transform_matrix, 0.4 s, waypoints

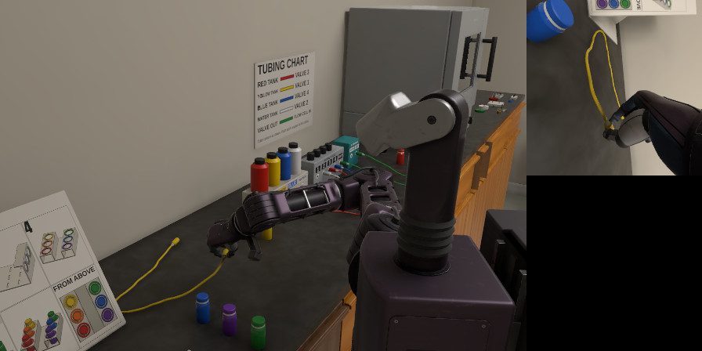R 374 -455 73, -3 -56 -83, 100 -5 0, 1, tips 13 30 104, 14 51 106, 5 38 53, -8 35 48, -18 35 43. Base. Camera 207 568 653, 7 -93 -35, -100 -8 1
matrix: 0.043 0.999 -0.027 0.374 0.828 -0.051 -0.558 -0.455 -0.559 0.002 -0.829 0.073; gripper: 0.001; thumb: 0.013 0.030 0.104; index: 0.014 0.051 0.106; middle: 0.005 0.038 0.053; ring: -0.008 0.035 0.048; little: -0.018 0.035 0.043
base: 0.000 0.000 0.000

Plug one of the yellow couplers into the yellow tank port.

matrix: 0.029 0.999 -0.020 0.370 0.830 -0.035 -0.557 -0.453 -0.557 0.000 -0.831 0.073; gripper: 0.000; thumb: 0.013 0.037 0.102; index: 0.014 0.043 0.104; middle: 0.005 0.037 0.054; ring: -0.009 0.035 0.047; little: -0.018 0.036 0.043
